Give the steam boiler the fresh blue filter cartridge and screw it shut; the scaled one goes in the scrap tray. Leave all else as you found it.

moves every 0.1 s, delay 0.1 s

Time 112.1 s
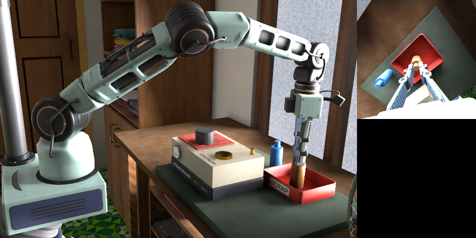C517 R583592479500600500495500400017e504506446

R500501500500500500519
R500499500
hold
hold
R500499500
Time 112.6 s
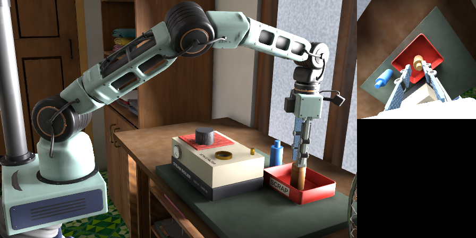C517 R583592479500600500495500400036e504506446

R500491500500499500500
R501482501500497500500
R500479507500496500503
R498482515500495500507
R496489528500494500500
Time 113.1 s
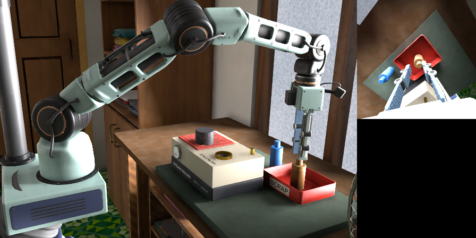C517 R583586480500600500499500400039e503505447

R495496539500494500506
R494500545500494500500
R494500546500493500506
R494499545500493500500
R494500542500494500500
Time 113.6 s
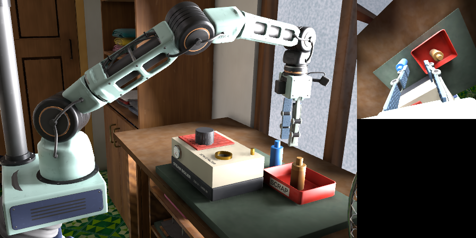C517 R581583500500600500510500401054e505507457

R496500532500496500500
R498500521500497500500
R499500509
hold
hold
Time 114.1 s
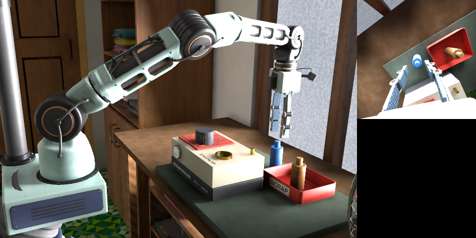C517 R579583516500600499518499402054e506510467

hold
hold
R498510499501500500490e502501493
R496521498501500500480e503501490
R497525498500500500500e503503493
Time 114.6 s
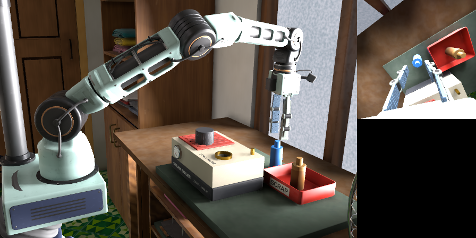C517 R578588515500600500518500402047e507510465

R499521500
R500512500
R500504499
hold
R500500500500500500466
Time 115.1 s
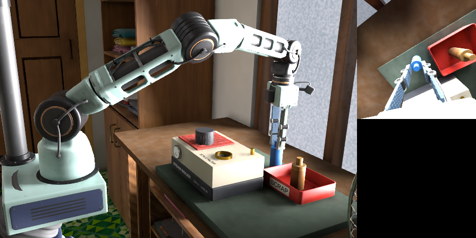C517 R578593515500600500518500402034e507512464

hold
hold
hold
hold
hold
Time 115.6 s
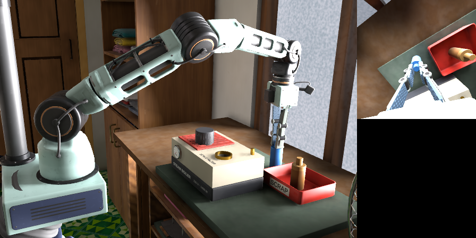C517 R578593515500600500518500402017e507512464

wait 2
R500489500
R500476500500501500500
R500461500500502500500
R500452500500503500500
R500447500500503500500
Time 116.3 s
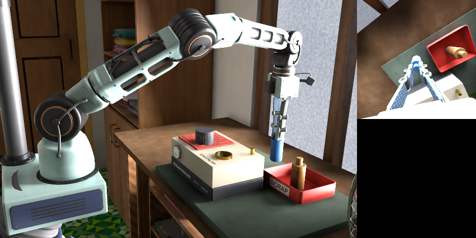C517 R578581515500600500516500401017e505508466

R499449499500502500500
R494460495500502500500
R486472489500502500500
R474485479500503500500
R465495471500503501500
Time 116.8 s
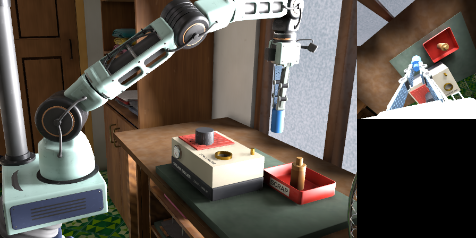C517 R574560512501600501511500401017e498498462

R459499467500503501500
R457499467500503501500e461465467
R457499466
R458500466500502501500
R458500467499503501500
